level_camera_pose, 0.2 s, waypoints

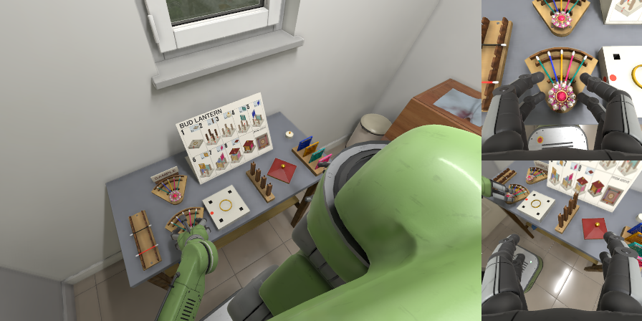R 253 603 365, -64 69 33, 46 1 89, 126, tips 18 -74 147, 18 74 147, -18 74 147, -18 -74 147. L -185 772 278, -32 76 57, 87 0 49, 55, tips 18 36 147, 18 -35 147, -18 -36 146, -18 35 146. Base. Camera 814, 0 79 61, 100 0 0
R563651341436569533546501589126t500500500i500500500m500500500r500500500 L454693319468576557587500549055t500500500i500500500m500500500r500500500 B500500500

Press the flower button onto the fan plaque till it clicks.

L454689320467576557587500549055r500501500
